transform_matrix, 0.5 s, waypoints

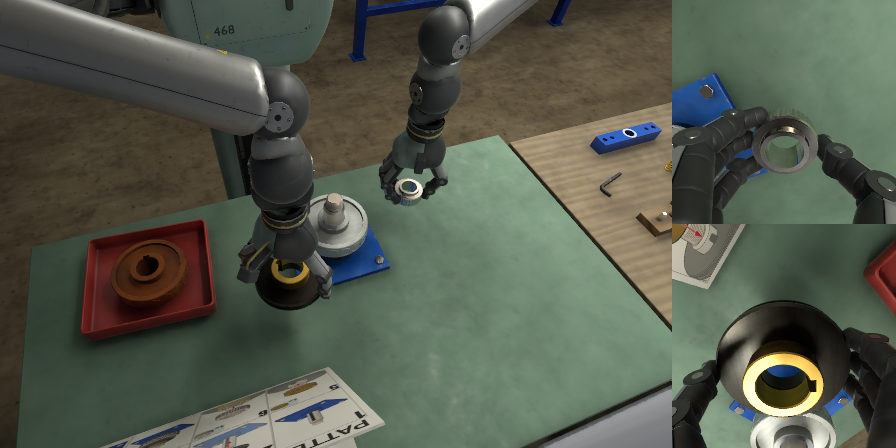R 514 -62 130, 0 -1 -100, -73 -68 1, 109, tips 0 -64 146, 23 57 147, 0 63 147, -23 58 147. L 396 213 106, -1 0 -100, 46 89 0, 49, tips 0 34 145, 23 -23 147, 0 -32 146, -23 -21 147. Base. Camera 855 -131 716, -56 24 -80, 35 94 4
right matrix: 0.680 -0.733 -0.001 0.514 -0.733 -0.680 -0.011 -0.062 0.007 0.008 -1.000 0.130; gripper: 0.109; thumb: 0.000 -0.064 0.146; index: 0.023 0.057 0.147; middle: 0.000 0.063 0.147; ring: -0.023 0.058 0.147
left matrix: -0.889 0.457 -0.009 0.396 0.457 0.889 0.001 0.213 0.008 -0.003 -1.000 0.106; gripper: 0.049; thumb: 0.000 0.034 0.145; index: 0.023 -0.023 0.147; middle: 0.000 -0.032 0.146; ring: -0.023 -0.021 0.147
base: 0.000 0.000 0.000

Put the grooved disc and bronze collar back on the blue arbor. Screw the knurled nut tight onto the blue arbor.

right matrix: 0.277 -0.961 -0.005 0.455 -0.961 -0.277 -0.012 0.000 0.010 0.008 -1.000 0.180; gripper: 0.095; thumb: 0.000 -0.032 0.147; index: 0.023 0.035 0.147; middle: 0.000 0.047 0.149; ring: -0.023 0.039 0.147
left matrix: -0.992 -0.129 -0.008 0.401 -0.129 0.992 0.002 0.215 0.008 0.003 -1.000 0.144; gripper: 0.034; thumb: 0.000 0.005 0.135; index: 0.023 -0.002 0.140; middle: 0.000 -0.020 0.143; ring: -0.023 -0.005 0.141
